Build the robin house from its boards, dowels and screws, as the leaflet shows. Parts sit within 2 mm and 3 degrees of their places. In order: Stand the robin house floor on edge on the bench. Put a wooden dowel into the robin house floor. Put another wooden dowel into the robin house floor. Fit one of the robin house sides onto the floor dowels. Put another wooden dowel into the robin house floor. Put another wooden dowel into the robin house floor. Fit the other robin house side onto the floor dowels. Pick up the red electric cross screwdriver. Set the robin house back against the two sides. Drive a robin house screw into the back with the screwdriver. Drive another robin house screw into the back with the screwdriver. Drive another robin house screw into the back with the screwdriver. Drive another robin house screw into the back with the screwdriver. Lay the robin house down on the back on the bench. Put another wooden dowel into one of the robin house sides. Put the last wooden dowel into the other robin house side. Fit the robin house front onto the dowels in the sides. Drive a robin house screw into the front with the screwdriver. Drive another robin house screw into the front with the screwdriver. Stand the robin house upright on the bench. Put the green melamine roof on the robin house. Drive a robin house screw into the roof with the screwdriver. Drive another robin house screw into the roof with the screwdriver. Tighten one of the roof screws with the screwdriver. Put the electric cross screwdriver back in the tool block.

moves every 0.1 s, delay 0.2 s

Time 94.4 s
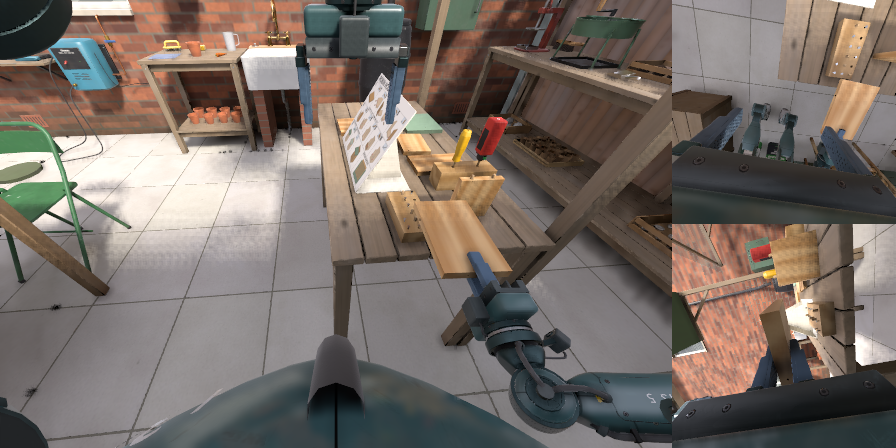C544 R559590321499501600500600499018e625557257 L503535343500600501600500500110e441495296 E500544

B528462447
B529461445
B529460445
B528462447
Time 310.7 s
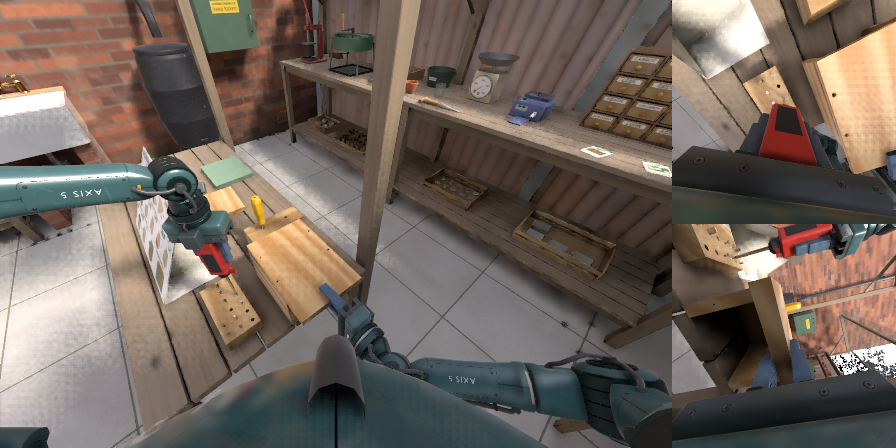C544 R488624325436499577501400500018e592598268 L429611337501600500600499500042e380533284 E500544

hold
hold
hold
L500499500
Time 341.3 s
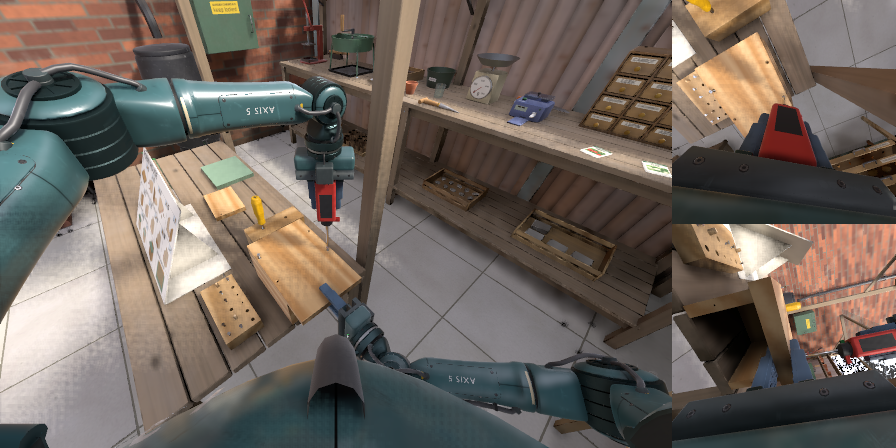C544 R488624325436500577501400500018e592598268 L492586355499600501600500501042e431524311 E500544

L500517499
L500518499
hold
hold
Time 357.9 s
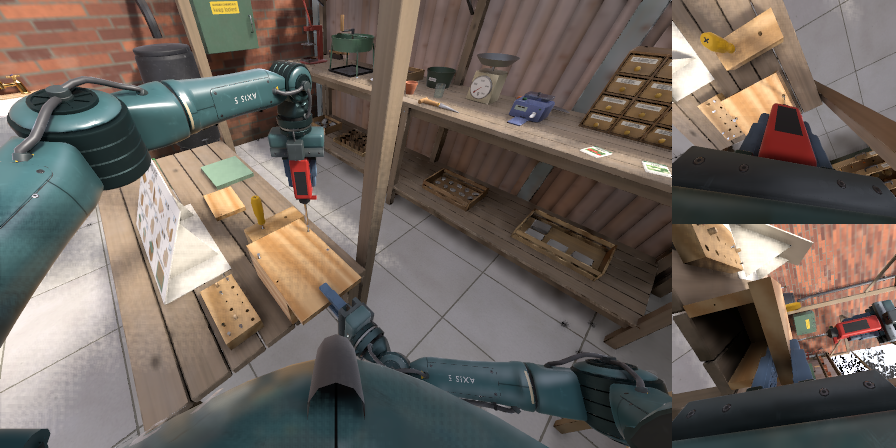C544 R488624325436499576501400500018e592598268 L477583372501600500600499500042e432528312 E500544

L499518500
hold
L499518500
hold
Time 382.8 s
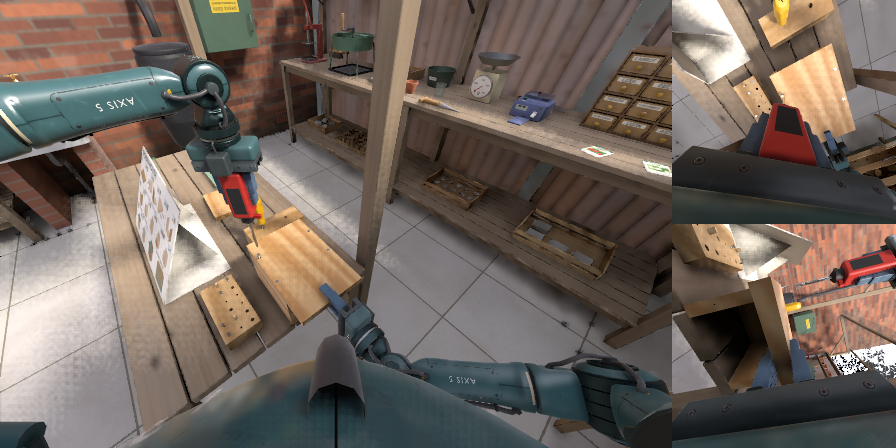C544 R488624324436499577501400500018e592598267 L448578350500600500600500500042e395525296 E500544

hold
hold
hold
hold
L501500498
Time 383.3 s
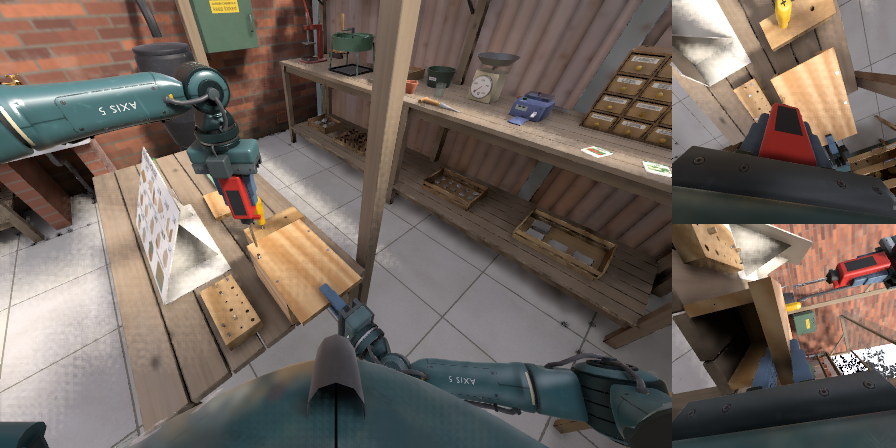C544 R488624325436499577501400500018e592598268 L448580351500600500600500500042e395525296 E500544

L501502495
L500505493
L500506493
L500505495
L501503497
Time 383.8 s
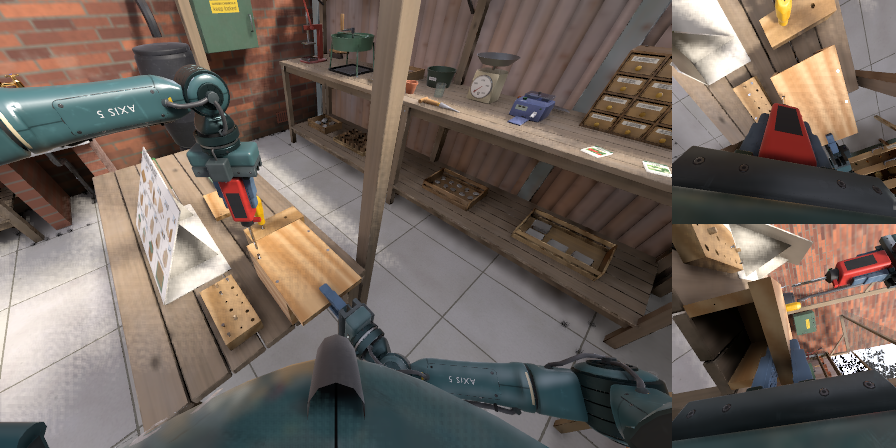C544 R488624325436499577501400500018e592598268 L448581349500600500600500500042e394526296 E500544

hold
hold
L500499500
hold
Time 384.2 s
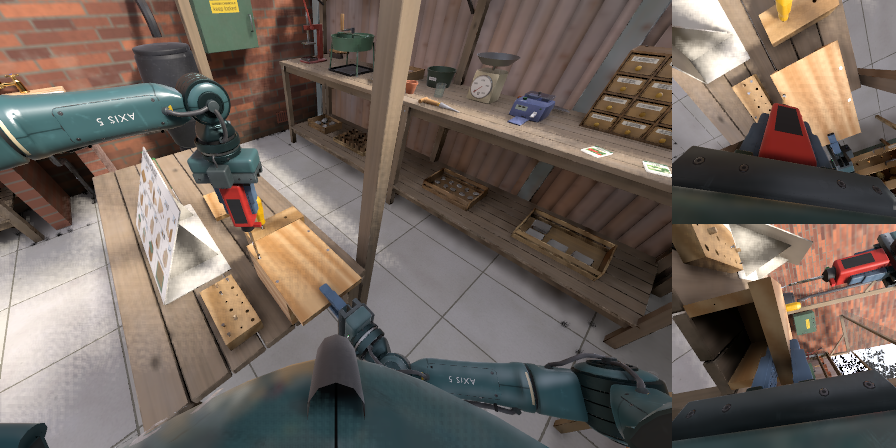C544 R488624325436499577501400500018e592598268 L448583348500600500600500500042e393527295 E500544

hold
L499502500
L499504500
L499506499
L500506499
hold
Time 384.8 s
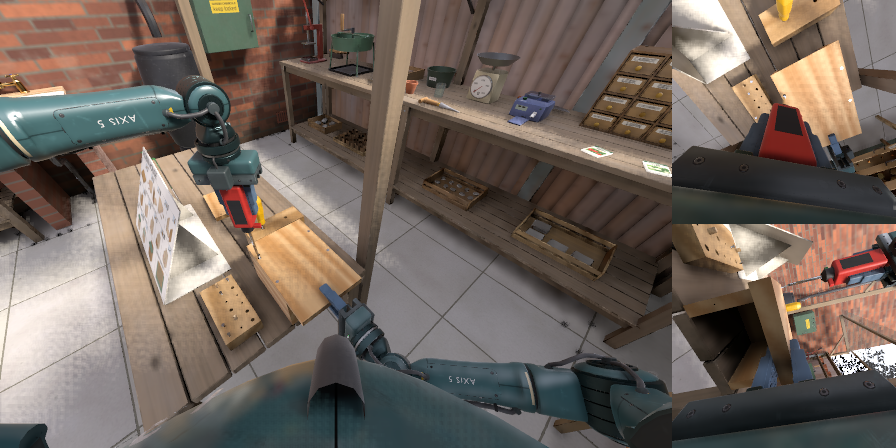C544 R488624325436499577501400500018e592598268 L448584348500600500600500500042e393527295 E500544

L499504500
L499503500
hold
hold
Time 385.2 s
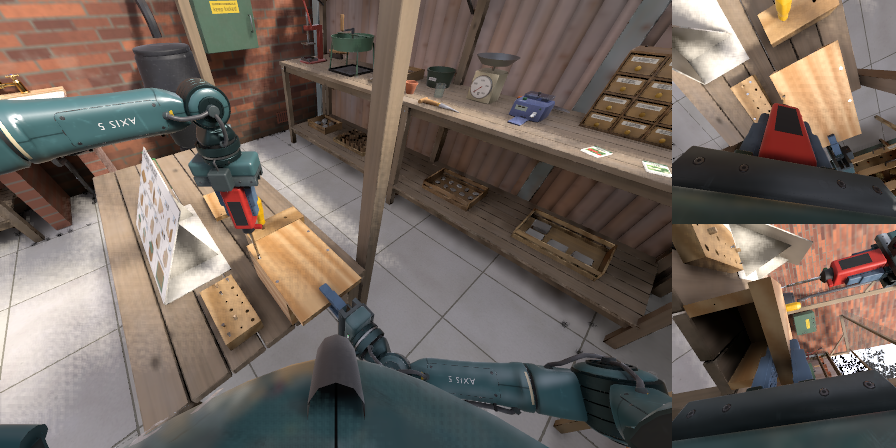C544 R488624325436499577501400500018e592598268 L448585348500600501600500500042e393527295 E500544

hold
L499501500
hold
L498502499
L499501499
L500501499
hold
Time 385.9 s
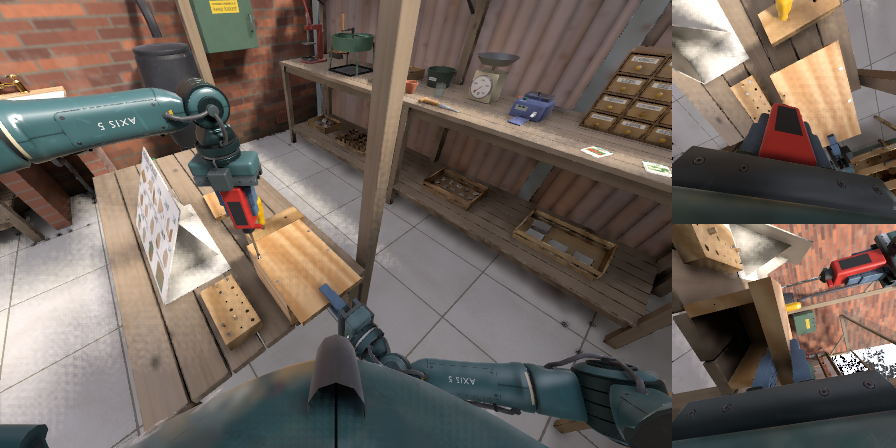C544 R488624325436499577501400500018e592598268 L448585348501600501600499501042e393528295 E500544

L500502500
hold
L499501500
hold
hold
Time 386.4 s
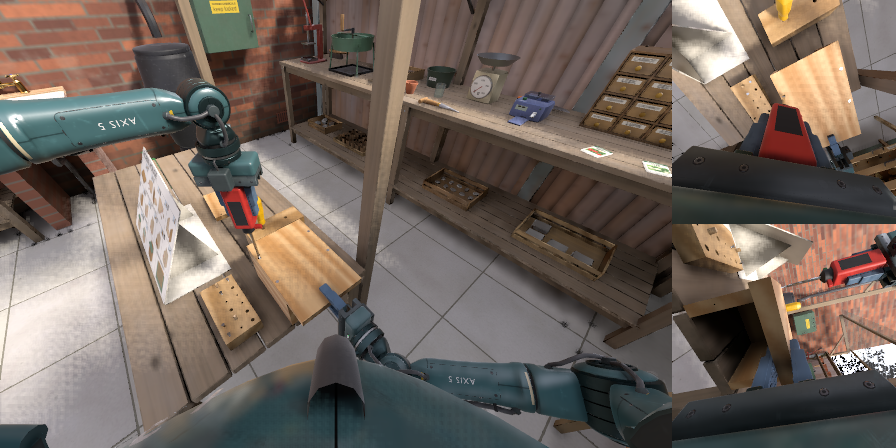C544 R488624325436499577501400500018e592598268 L448585348501600501600499501042e393528295 E500544

hold
L499501501
hold
L498501500
L498501499
L498501498
L499501498
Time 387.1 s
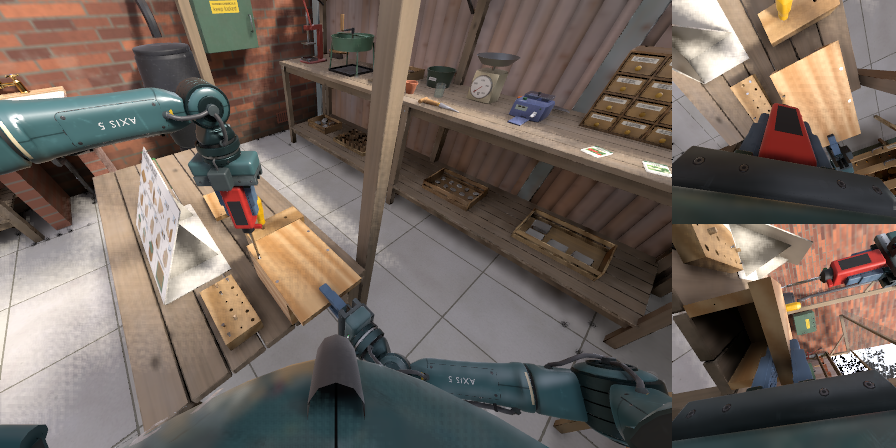C544 R488624325436499577501400500018e592598268 L448585348501600500600499501042e393528295 E500544

L500501498
L501502499
L501501500
hold
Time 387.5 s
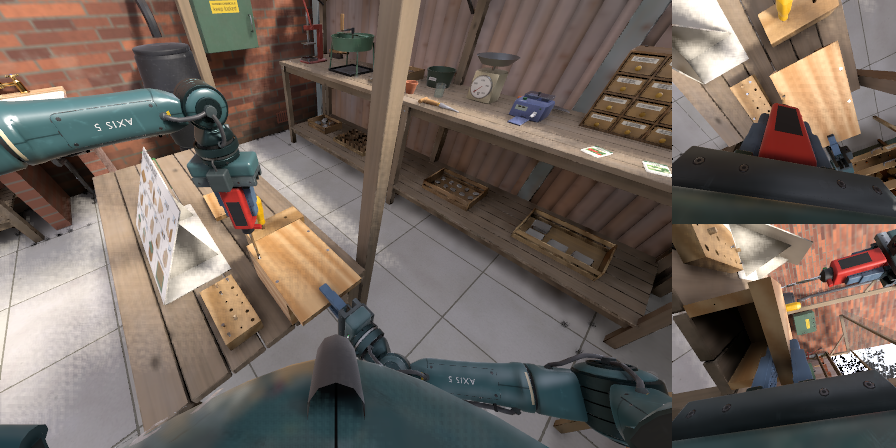C544 R488624325436499577501400500018e592598268 L448585348501600501600499501042e392528295 E500544

L500501501
hold
L499502500
hold
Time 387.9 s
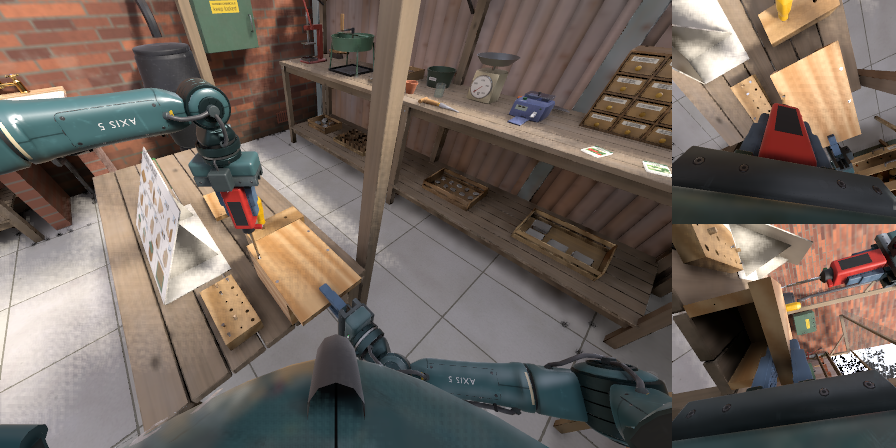C544 R488624325436499577501400500018e592598268 L448585348500600501600500501042e393528295 E500544

hold
hold
L499505499
L499512499
L499516500
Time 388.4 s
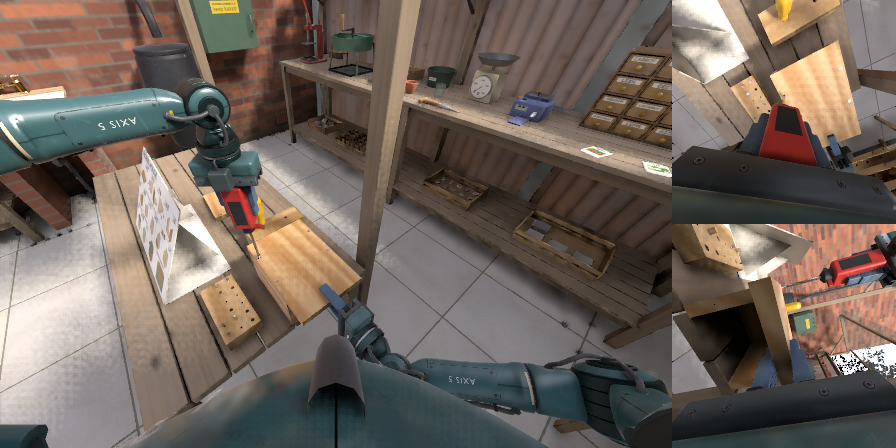C544 R488624325436499577501400500018e592598268 L448585348501600501600499501042e393528295 E500544

L499517500
hold
hold
hold
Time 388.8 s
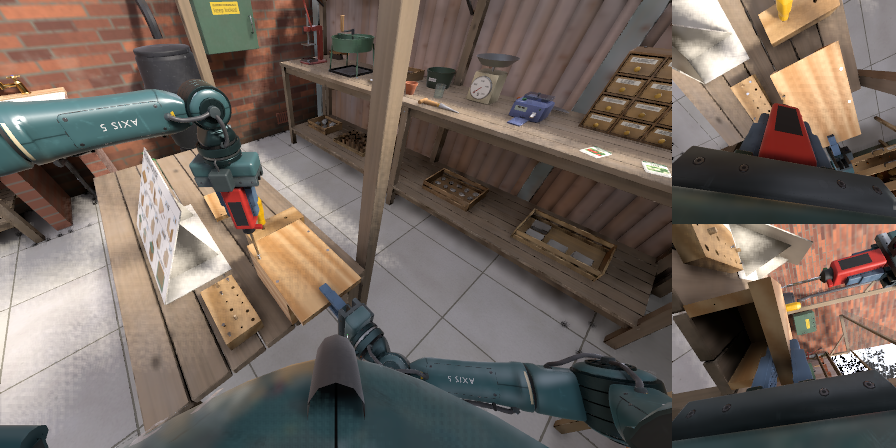C544 R488625325436499577501400500018e592598268 L448585349500600501600500501042e393528296 E500544

hold
hold
hold
hold
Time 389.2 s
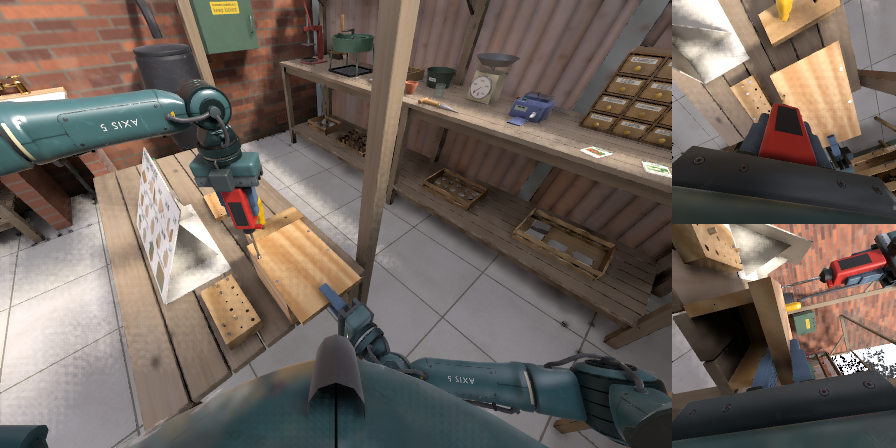C544 R488624325436499577501400500018e592598268 L448585349500600501600500501042e393528296 E500544

hold
L499516500
L499516500
hold
